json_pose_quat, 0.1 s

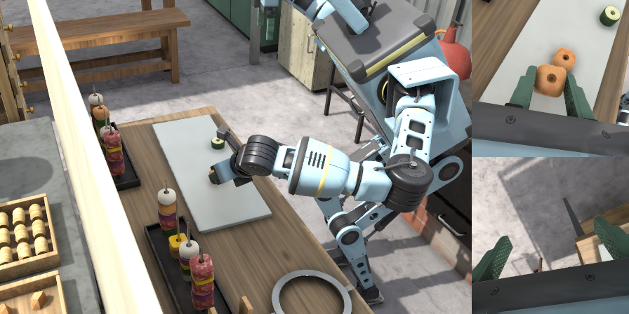R 363 -231 236, 0 0 -100, 0 100 0, 110. L 601 305 84, 29 -65 -70, -92 -40 0, 36. Base. Camera 770 1260 848, -17 -79 -59, -98 20 2
{"right": {"position": [0.363, -0.231, 0.236], "rotation": [0.000, 0.000, -1.000, 0.000], "gripper": 0.110}, "left": {"position": [0.601, 0.305, 0.084], "rotation": [0.209, 0.773, -0.504, 0.323], "gripper": 0.036}, "base": [0.000, 0.000, 0.000]}

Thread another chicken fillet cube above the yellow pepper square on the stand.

{"left": {"position": [0.609, 0.322, 0.106], "rotation": [0.183, 0.811, -0.441, 0.338], "gripper": 0.035}}
